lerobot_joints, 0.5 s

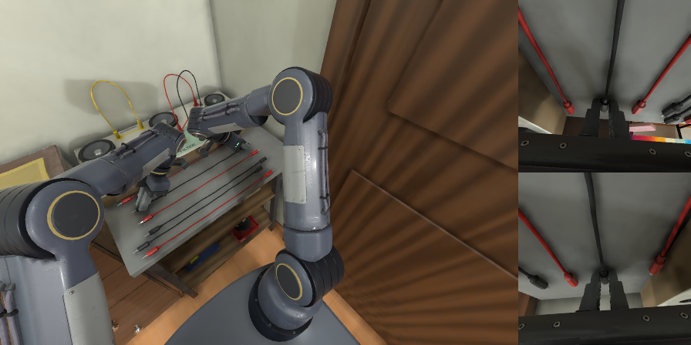R joints 6 34 13 92 -70 79 -57, 511 -356 16, 3 -64 -77, 100 5 0, 11. L joints -39 60 -3 66 -41 98 -39, 491 29 16, -3 64 -77, -100 -5 0, 11. Torso joints 297. Base. Camera 33 -49 545, 50 -39 -77, -62 -79 0
{"right_j1.pos": 6.0, "right_j2.pos": 34.5, "right_j3.pos": 13.0, "right_j4.pos": 91.6, "right_j5.pos": -69.8, "right_j6.pos": 79.0, "right_j7.pos": -56.6, "right_grip.pos": 10, "left_j1.pos": -38.6, "left_j2.pos": 60.0, "left_j3.pos": -2.9, "left_j4.pos": 65.5, "left_j5.pos": -40.7, "left_j6.pos": 97.7, "left_j7.pos": -39.4, "left_grip.pos": 10, "t1.pos": 296.6, "forward.pos": 0.0, "left.pos": 0.0, "turn_left.pos": 0.0}

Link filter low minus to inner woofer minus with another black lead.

{"right_j1.pos": 6.4, "right_j2.pos": 30.7, "right_j3.pos": 14.7, "right_j4.pos": 89.6, "right_j5.pos": -64.8, "right_j6.pos": 79.8, "right_j7.pos": -58.3, "right_grip.pos": 0, "left_j1.pos": -38.9, "left_j2.pos": 56.3, "left_j3.pos": -2.2, "left_j4.pos": 64.5, "left_j5.pos": -38.7, "left_j6.pos": 98.4, "left_j7.pos": -38.1, "left_grip.pos": 0, "t1.pos": 296.7, "forward.pos": 0.1, "left.pos": -0.1, "turn_left.pos": 0.0}
